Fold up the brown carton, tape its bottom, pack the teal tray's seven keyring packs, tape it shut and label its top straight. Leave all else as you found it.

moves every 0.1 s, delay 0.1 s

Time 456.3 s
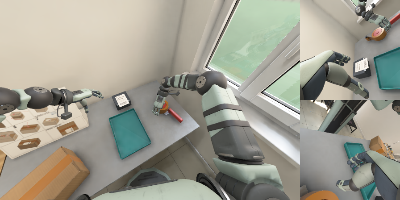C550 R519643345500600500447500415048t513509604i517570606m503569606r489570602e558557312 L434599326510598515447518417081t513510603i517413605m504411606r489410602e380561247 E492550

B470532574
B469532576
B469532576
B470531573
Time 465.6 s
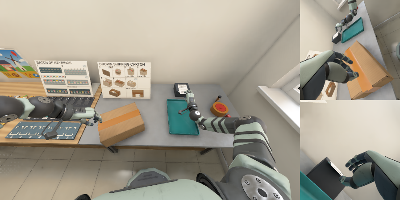C550 R573645383502557582501418557026t513520604i517558606m503559605r489559603e603596292 L435610305497600498414497449015t513469605i517430605m503452605r489452602e380551237 E492550

Li500505500
Li500505500
Li500505500
Li500505500
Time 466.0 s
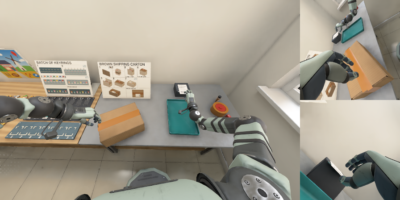C550 R573645383502557582501418557026t513520604i517558606m503559605r489559603e603596292 L435610305497600498414497449012t513469605i517436606m503452605r489452602e380551237 E492550

Li500506500
Li500506500
R500499500 Li500506500
R500503506 Li500506500
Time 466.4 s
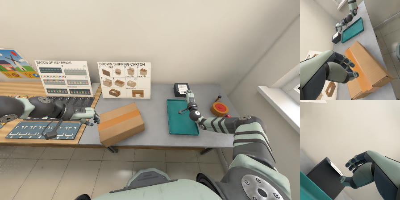C550 R573645383502557582501418557026t513520604i517558606m503559605r489559603e603596292 L435610305497600498414497449008t513468605i517443606m503452605r489452602e380551237 E492550

R500508512 Li500506500
R500510516 Li500506500
R500508518 Li500505500
R500504518
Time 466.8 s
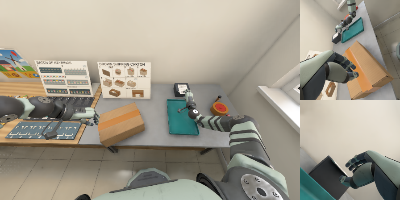C550 R573649391502557582501418557026t513520604i517558606m503559605r489559603e598599295 L435610305497600498414497449004t513468605i517451606m503452605r489452602e380551237 E492550

R501502517
R501501511499501500500
hold
R500498500
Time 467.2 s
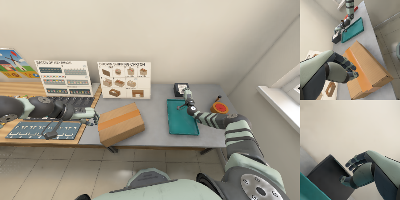C550 R573650396502558582502418558026t513520604i517558606m503559605r489559603e596600297 L435610305497600498414497449003t513468605i517452606m503452605r489452602e380551237 E492550

hold
Ri500497499m500499500r500498500
Rt500504500i500494499m500495500r500494500
Ri500494500
